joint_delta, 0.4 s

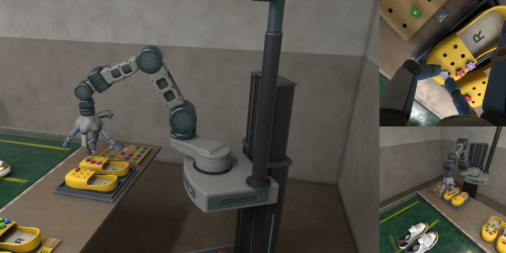R joints 57 -44 21 102 1 57 -80, 527 -230 94, 0 -1 -100, 39 92 -1, 17, tips 0 -18 158, 120 0 142, 0 18 158, -117 0 144. Torso joints 537. Base. Camera 451 1114 722, -24 -90 -37, -97 25 2

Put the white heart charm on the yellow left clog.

R428458514493495494665485t500502499i500500499m500498500r500500500 T499 B500500500
